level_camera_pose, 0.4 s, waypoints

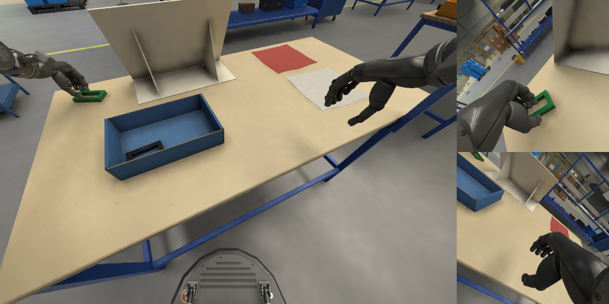R 261 230 280, -4 100 8, -43 -9 90, 51, tips 15 14 124, 21 80 125, 4 80 125, -13 81 122, -27 83 110. L -531 325 496, -1 99 14, 6 14 -99, 23, tips 15 -28 124, 21 -66 126, 4 -65 125, -13 -66 121, -27 -68 110. Base. Head 0 39. Camera 373, 0 82 57, 100 0 0
R565558320496600508457491590051t500500500i500500500m500500500r500500500l500500500 L367581374499599514506514401023t500500500i500500500m500500500r500500500l500500500 B500500500 E500500

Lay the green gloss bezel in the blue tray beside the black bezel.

R565558320496600508457491590052i500501500 L367584376499599514506514401022r500501500
